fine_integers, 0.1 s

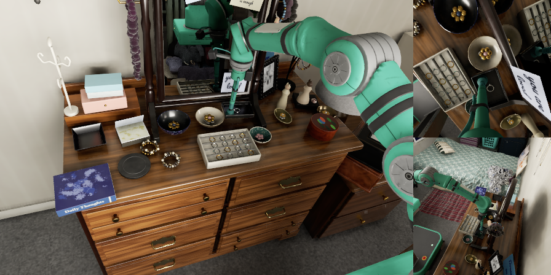R 115 -723 70, -2 -5 -100, -36 -93 5, 0. Camera 505 -9 739, -28 -65 -71, -95 31 9
11502,-72268,7015,30353,-5638,-88,0

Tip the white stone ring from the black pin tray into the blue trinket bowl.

15167,-71543,7862,30012,-7915,-23,0
